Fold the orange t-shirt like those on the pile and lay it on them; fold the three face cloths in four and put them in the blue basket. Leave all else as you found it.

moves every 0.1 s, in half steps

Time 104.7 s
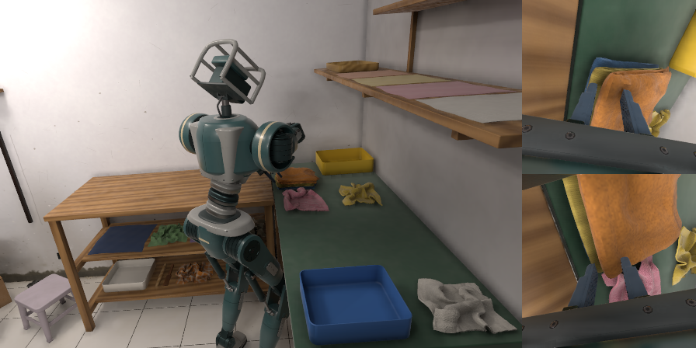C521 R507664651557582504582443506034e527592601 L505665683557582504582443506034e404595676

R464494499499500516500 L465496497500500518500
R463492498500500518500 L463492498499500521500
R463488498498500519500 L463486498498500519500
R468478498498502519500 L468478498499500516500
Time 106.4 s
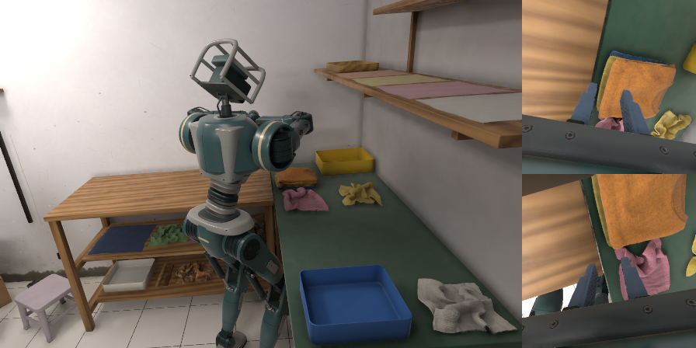C521 R497638651528596501596472507034e537580598 L495639683527596502596472506034e406581677

B499500497
B498499489
B495499478
B492498467
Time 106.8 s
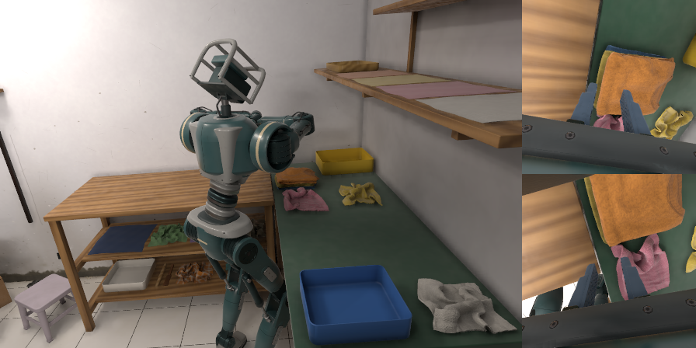C521 R501638647528596500596472502034e538580595 L500639680528596500596472502034e409581678

B490498456
B488497447
L502500499 B486497439
B484497432
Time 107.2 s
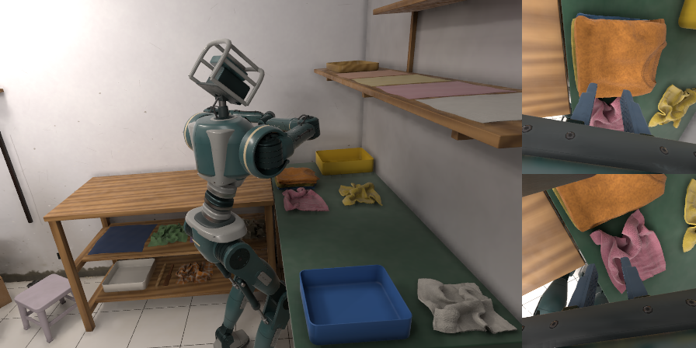C521 R513638634528596495595472486034e540580577 L518639665527596496595473486034e427581679

B483497427
B482496424
B482496422
B482497422
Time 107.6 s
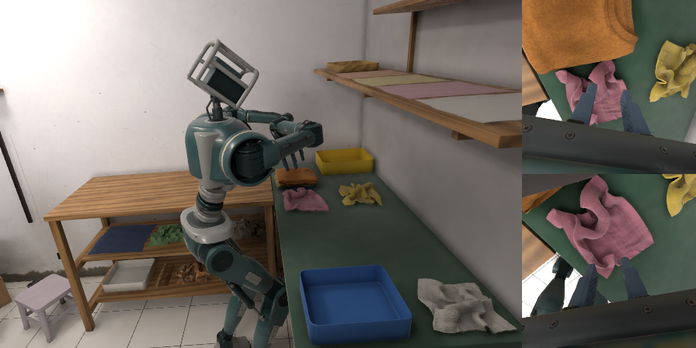C521 R526638611526596489589472464034e539580550 L538639641525596489589473464034e452581676

B482497425
B483497429
B485497434
B487497441
